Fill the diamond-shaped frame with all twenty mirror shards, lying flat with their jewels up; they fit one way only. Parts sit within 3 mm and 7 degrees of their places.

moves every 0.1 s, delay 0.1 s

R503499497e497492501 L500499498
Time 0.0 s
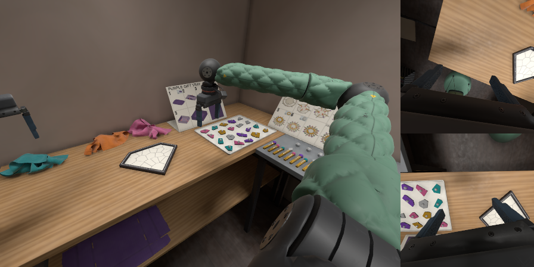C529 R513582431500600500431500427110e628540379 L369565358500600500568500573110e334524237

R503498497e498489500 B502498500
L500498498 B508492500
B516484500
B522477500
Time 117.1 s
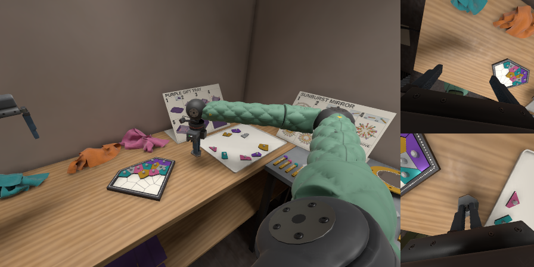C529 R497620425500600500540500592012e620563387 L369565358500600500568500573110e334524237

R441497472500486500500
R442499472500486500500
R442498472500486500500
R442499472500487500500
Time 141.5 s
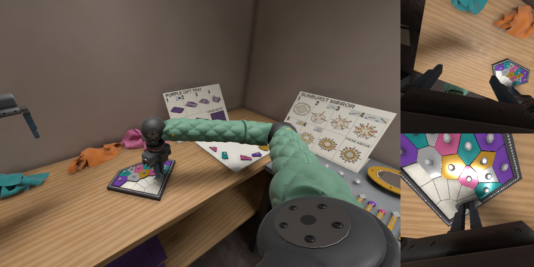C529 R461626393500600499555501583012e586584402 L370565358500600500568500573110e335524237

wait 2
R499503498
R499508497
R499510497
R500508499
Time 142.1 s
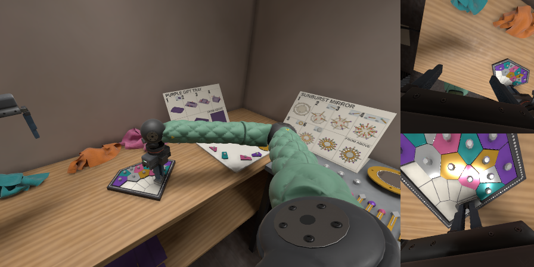C529 R461628392500600499555501583012e586584402 L370565358500600500568500573110e335524237

R501505500
R501503500
hold
R501499499
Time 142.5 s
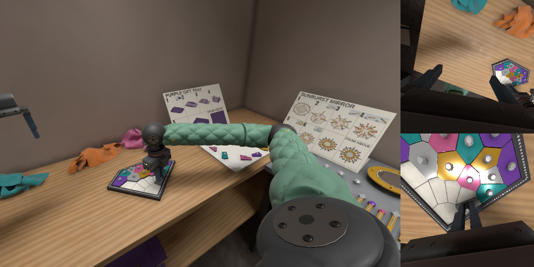C529 R461631393500600499555501583012e587585402 L370565358500600500568500573110e335524237

hold
hold
R500499499500500500510
R500499499500500500509
hold
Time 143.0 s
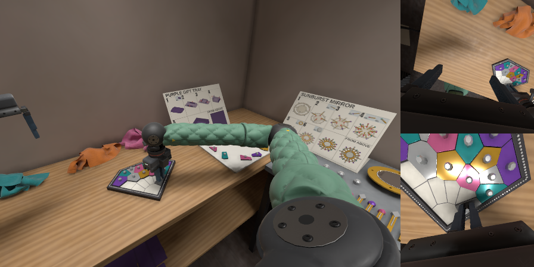C529 R461631393500600499555501583012e587585402 L370565358500600500568500573110e335524237

hold
R500497499
R500492499
R501487499500501500500
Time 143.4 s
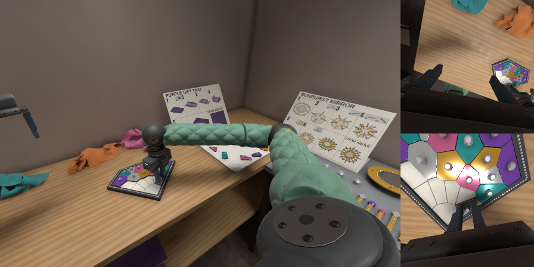C529 R461631393500600499555501583021e587585402 L370565358500600500568500573110e335524237

R505482504500507500500
R512479511501514500500
R522480521501523500500
R531484528500530500500e529481492
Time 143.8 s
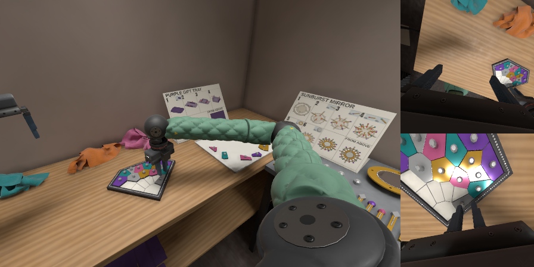C529 R465624396500600500567500574021e589582401 L370565358500600500568500573110e335524237

R537488535500535500500
R540491538500537500500
R541493539500537499500
R541494539500538499500
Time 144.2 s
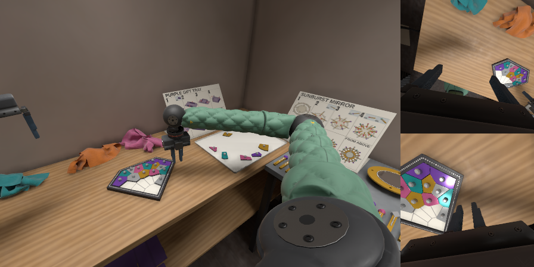C529 R481620412500600500595500531021e604573396 L370565358500600500568500573110e335524237

R540497538500537500500
R541498539500537500500
R542499540500538500500
R541500539501538499500
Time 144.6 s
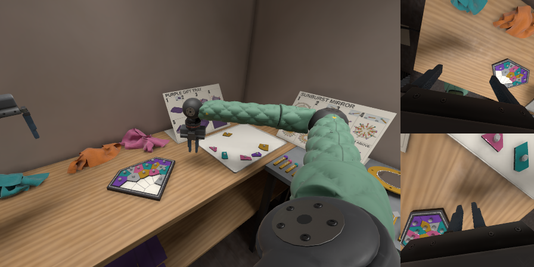C529 R498619428500600499597500476021e617565389 L369565358500600500568500573110e334524237

R540502538501537499500
R539504537500536500500
R536506534500535500500
R531508528501533499500
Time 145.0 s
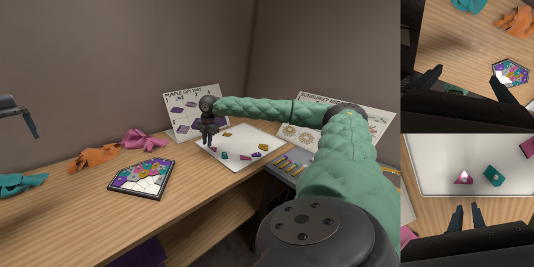C529 R515621445500600499571499429021e625558383 L369565358500600500568500573110e334524237

R520510518501527499500
R511511510501519500500
R504509504501510500500
R501505500
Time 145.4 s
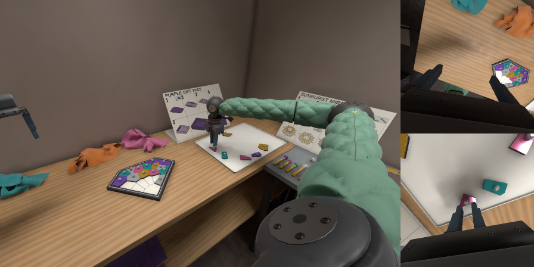C529 R523626452500600500541500409021e627556381 L369565358500600500568500573110e334524237

R500501498500500500500
hold
hold
hold
R500505499
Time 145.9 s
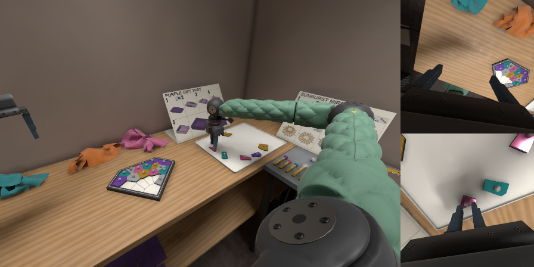C529 R523628452500600499541500409021e627556381 L369565358500600500568500573110e334524237

R500511499
R500511499
R501506499
R500502499
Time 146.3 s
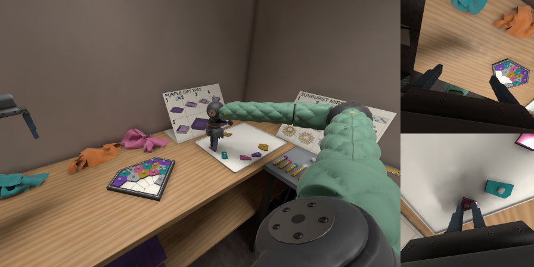C529 R523632452500600499541499409021e627557382 L369565358500600500568500573110e334524237

hold
hold
R500498499500500500480
hold
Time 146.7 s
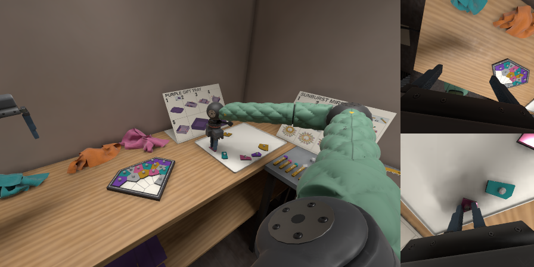C529 R523633452500600499541499409021e627557382 L369565358500600500568500573110e334524237

hold
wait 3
R501493498
R500487498501498500500
R495481494501493500500
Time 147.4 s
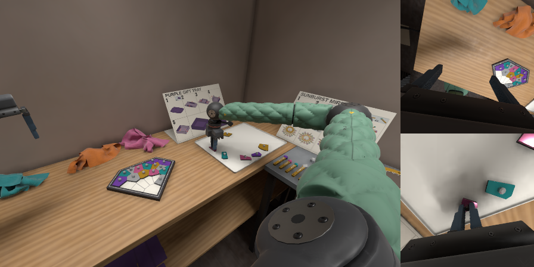C529 R523632452500600499541499409012e627557382 L369565358500600500568500573110e334524237

R488479488500486500500
R477480479500477500500
R468483472500470500500
R461487466500466500500
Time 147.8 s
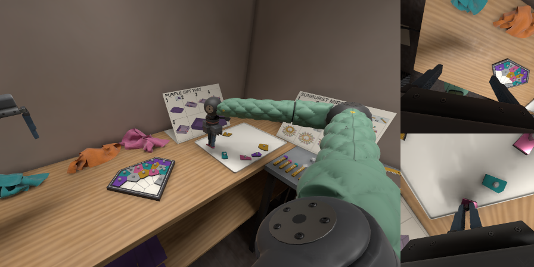C529 R517624448500600500558500419012e626557382 L369565358500600500568500573110e334524237

R458489463500464500500
R456491461500463500500e472520519
R456493461499462500500
R456494462499463500500
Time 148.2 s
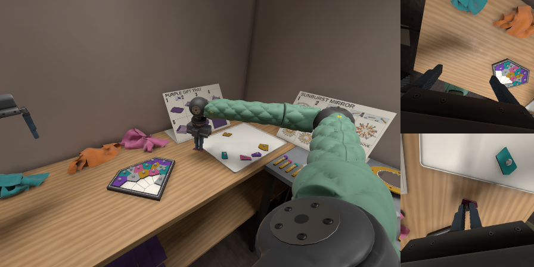C529 R500620433500600500591500459012e618563388 L369565358500600500568500573110e334524237

R457497462500464500500
R457498462500464501500
R457498461500463501500
R458500462500464500500
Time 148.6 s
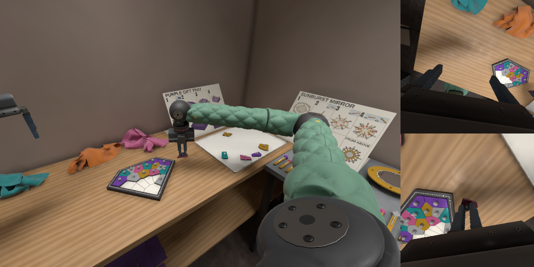C529 R481619417500600500599500513012e605572395 L369565358500600500568500573110e334524237

R457501462500463500500
R462503467500465500500e456518514
R468505471500468501500e463515510
R477506478500473501500
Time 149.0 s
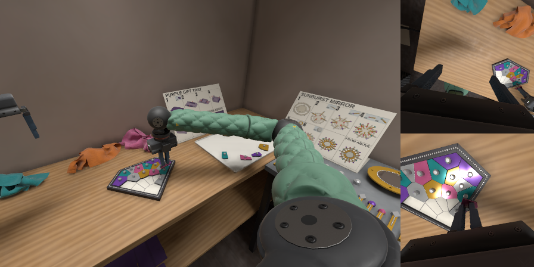C529 R464620403501600500578500562012e589580402 L370565358500600500568500573110e335524237

R486508486500482500500
R493507493500490500500
R498505497
R500503499
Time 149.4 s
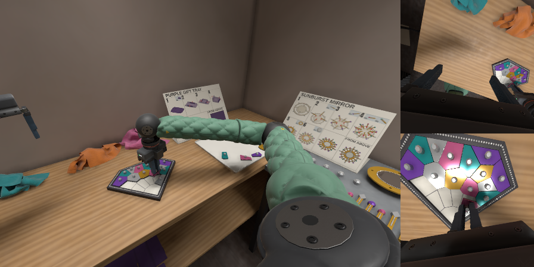C529 R456624397500600500557500582012e581585404 L370565358500600500568500573110e335524237

R500501499
hold
hold
hold
R500504498
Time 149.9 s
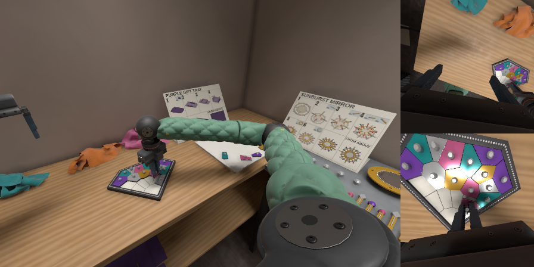C529 R456626397500600500556500583012e581585404 L370565358500600500568500573110e335524237

R499509497
R499510497
R500508498
R501506499
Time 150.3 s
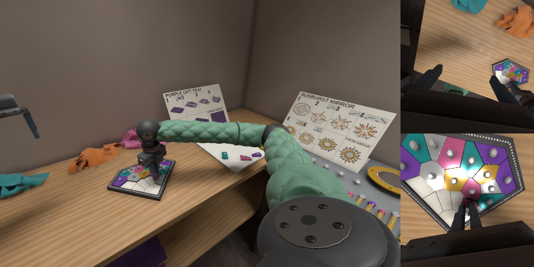C529 R456629396500600500557500583012e581586403 L370565358500600500568500573110e335524237

R502503500
R501500500
hold
R500499499
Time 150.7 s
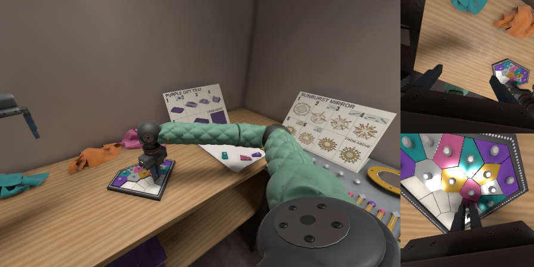C529 R456631396500600500557500583012e582587403 L370565358500600500568500573110e335524237

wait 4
R500499499
hold
hold
R500499499500500500510
R500499499500500500509
hold
hold
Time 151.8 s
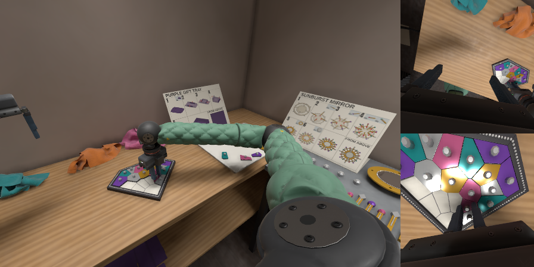C529 R456632397500600500557500582021e582587403 L370565358500600500568500573110e335524237

R500495499
R501490499
R504485500
R511482502500501500500
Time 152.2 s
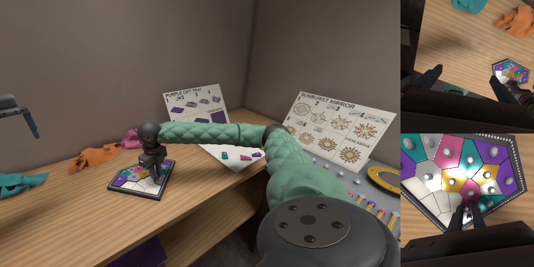C529 R456630397500600500557500582021e582586403 L370565358500600500568500573110e335524237

R522482506500502500500
R534484511500504500500
R544487515500504500500
R550490516500504500500
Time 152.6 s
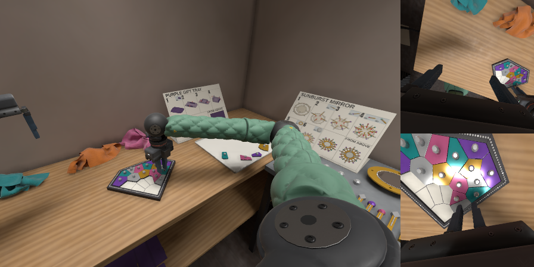C529 R465624400500600500559500581021e591581401 L370565358500600500568500573110e335524237

R554491519500504500500
R558493520500505500500
R560495520500505500500
R561494521500504500500
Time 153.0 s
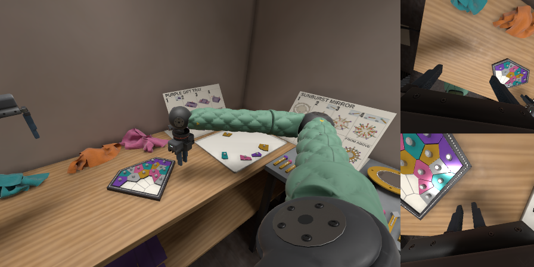C529 R487621407500600500564500577021e613568391 L370565358500600500568500573110e334524237

R559495520500504500500
R560496520500505499500
R559498520500505499500e531471470
R560498521500504500500
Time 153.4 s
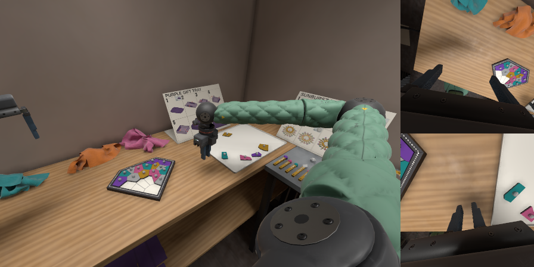C529 R513619416500600500569500572021e632550376 L369565358500600500568500573110e334524237

R560499521500504500500
R559500519500504500500
R561500520500505500500
R560501520500505500500e515483476
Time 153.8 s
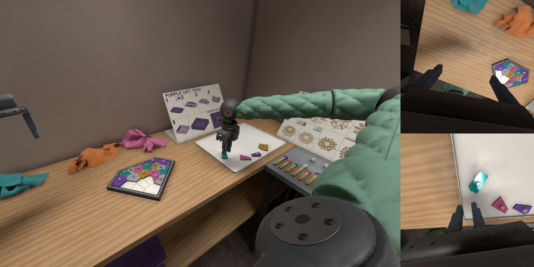C529 R538620425500600499573501568021e644536361 L369565358500600500568500573110e334524237

R557502519501504499500e511488481
R555503519501504499500e509490484
R550505517500505499500e506492489
R542506514500504500500e503496494
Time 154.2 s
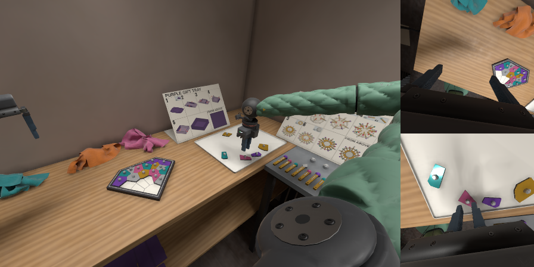C529 R563621434500600500578500563021e651528350 L369565358500600500568500573110e334525237

R532508510500504500500e501499498
R519510505e499503503
R509509502501502499500
R503506500
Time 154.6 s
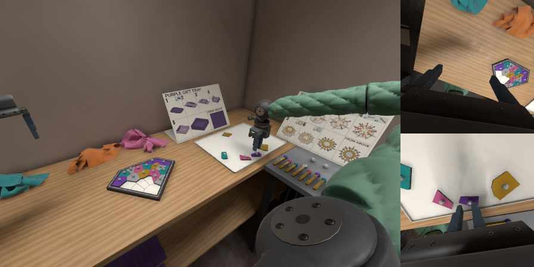C529 R577626439500600499581501558021e652526346 L369565358500600500568500573110e334525237

R501503499
hold
hold
hold
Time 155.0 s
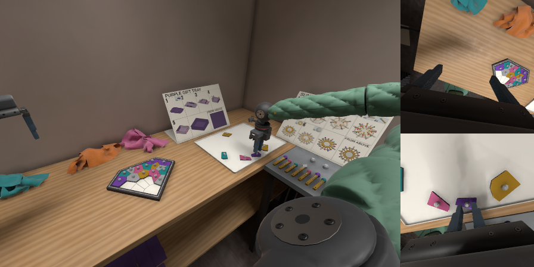C529 R578628439500600500582500558021e652526347 L369565358500600500568500573110e334525237

hold
R499504499
R499510499
R500511498
R500507498
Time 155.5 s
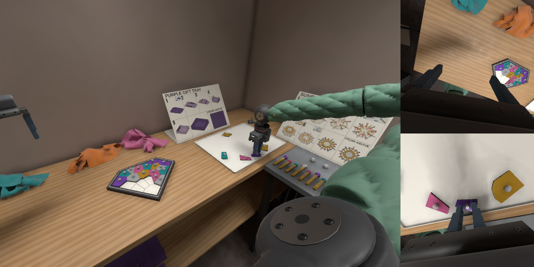C529 R578631439500600500582500558021e652527348 L369565358500600500568500573110e334525237

hold
R500499499
R500498499500500500480
hold
R500499499
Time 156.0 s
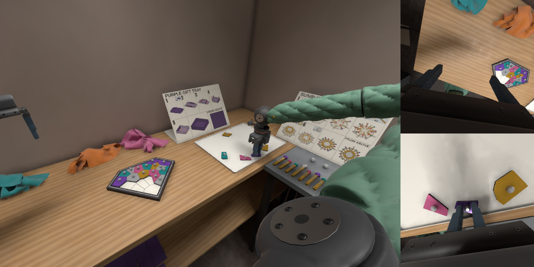C529 R578633439500600500582500558021e651527348 L369565358500600500568500573110e334525237

hold
hold
hold
R501494499
R499488499500499501500
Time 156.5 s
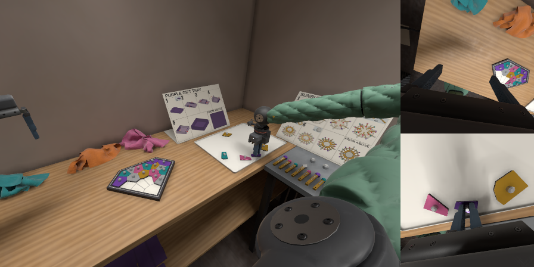C529 R578633439500600500582500558012e651527348 L369565358500600500568500573110e334525237

R493483496500495501500
R484481492500491500500
R471482488500485500500
R460485485500480500500e493514516
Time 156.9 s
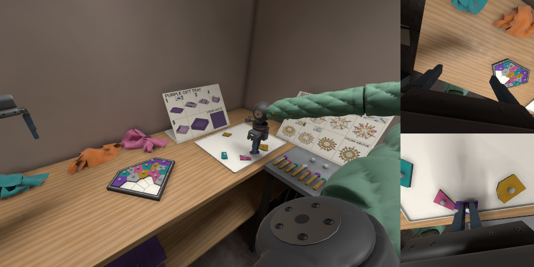C529 R573627437500600500576500565012e652526347 L369565358500600500568500573110e334525237

R450488482500477500500e491520521
R446490479500477500500
R441491477500476500500
R439492476500476500500
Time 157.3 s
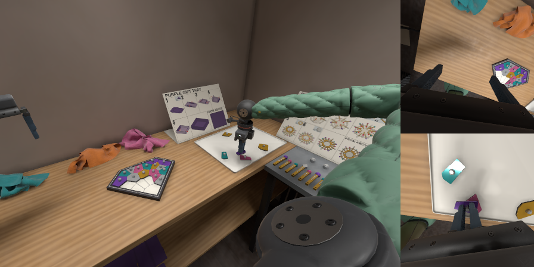C529 R552622430500600500550500587012e649531354 L369565358500600500568500573110e334525237

R438494476500476501500
R438495476500476501500
R438495476500475500500
R438496476500476500500
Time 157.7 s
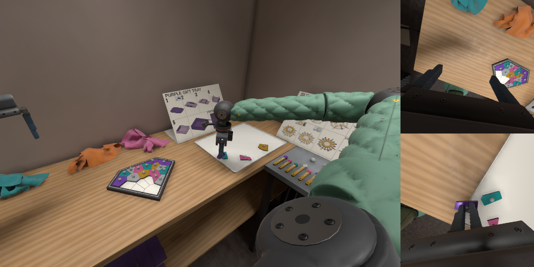C529 R525620420500600500516500599012e641541367 L369565358500600500568500573110e334525237

R437497476500476500500
R438498476500476500500
R438498476500476501500
R437499475500476501500e444542536
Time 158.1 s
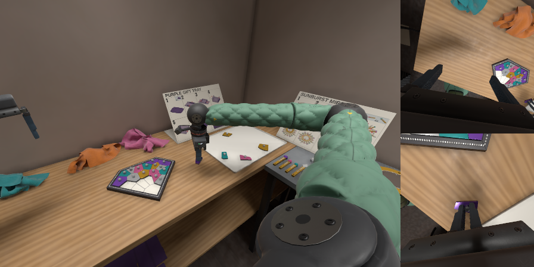C529 R499620411500600500480500598012e625558383 L369565358500600500568500573110e334524237

R437499475500475500500e437540535
R438500476500475500500
R442501478500476500500
R446502479500477500500
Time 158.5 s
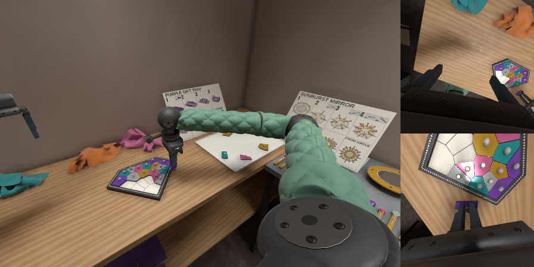C529 R472620401500600499446501584012e601574398 L369565358500600500568500573110e335524237

R453503481500477501500
R460504483500478501500
R472505488500483501500
R482506492501488500500
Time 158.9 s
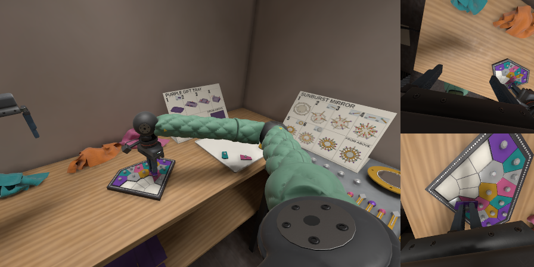C529 R453622394500600499422501562012e579584404 L370565358500600500568500573110e335524237

R492506496501494500500
R497505498500498500500
R500503499
R500501499
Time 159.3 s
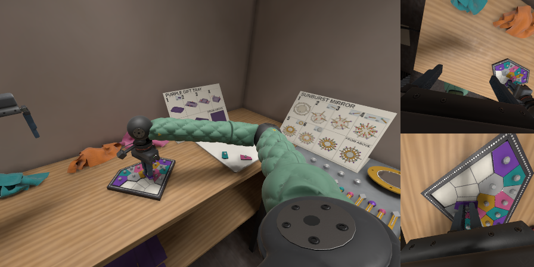C529 R450625393500600499417501556012e574587405 L370565358500600500568500573110e335524237

R500500499
hold
hold
hold
R500503498
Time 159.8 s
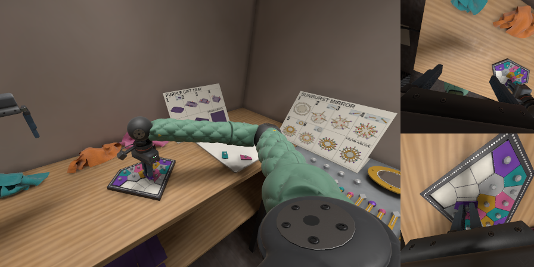C529 R450626393500600499417500556012e574587405 L370565358500600500568500573110e335524237

R500508497
R500510498
R500508499
R500506499
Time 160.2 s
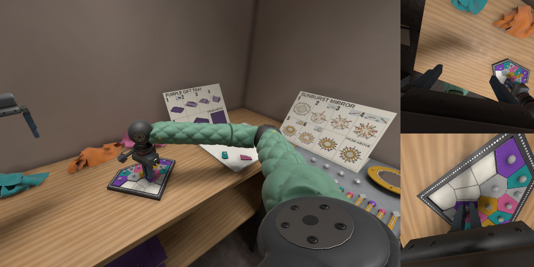C529 R450629393500600499417501556012e574588405 L370565358500600500568500573110e335524237

R501503500
R501501500
hold
R500499499
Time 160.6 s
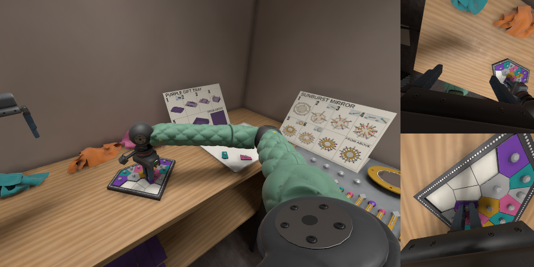C529 R450631393500600500417500556012e575589405 L370565358500600500568500573110e335524237

hold
R500499499500500500510
R500499499500500500509
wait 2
R500497498
